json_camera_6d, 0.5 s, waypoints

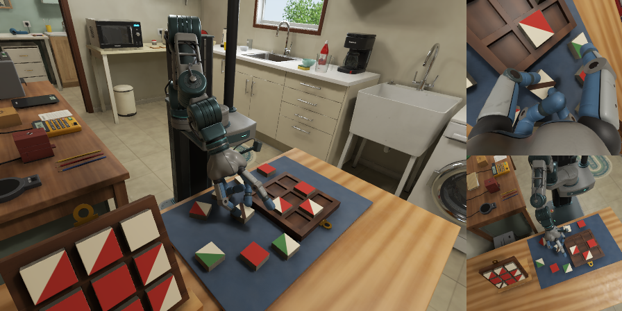R 24 134 666, 37 92 14, -62 36 -69, 27, tips 0 -23 158, 94 0 157, 0 23 159, 23 0 99. Base. Camera 494, 6 -86 -51
{"arm": {"position": [0.024, 0.134, 0.666], "rotation": [0.690, -0.168, -0.705, -0.623, 0.360, -0.695], "gripper": 0.027, "thumb": [0.000, -0.023, 0.158], "index": [0.094, 0.000, 0.157], "middle": [0.000, 0.023, 0.159], "ring": [0.023, 0.000, 0.099]}, "base": [0.000, 0.000, 0.000]}

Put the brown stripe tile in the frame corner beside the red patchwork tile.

{"arm": {"position": [0.067, 0.076, 0.675], "rotation": [0.686, -0.165, -0.709, -0.627, 0.359, -0.691], "gripper": 0.012, "thumb": [0.000, -0.013, 0.153], "index": [0.093, 0.000, 0.157], "middle": [0.000, 0.011, 0.154], "ring": [0.023, 0.000, 0.099]}, "base": [0.000, 0.000, 0.000]}
